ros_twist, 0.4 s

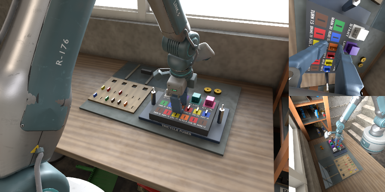R 570 -80 65, 22 0 -97, 97 -1 22, 28. Base. Camera -29 -254 559, 71 37 -60, 44 -90 -4

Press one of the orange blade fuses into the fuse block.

twist: {linear: {x: -0.004, y: 0.004, z: 0.026}, angular: {x: 0.00, y: -0.01, z: 0.00}}
gripper: {position: 0.032}
cmd_vel: {linear: {x: 0.000, y: 0.000}, angular: {z: 0.000}}
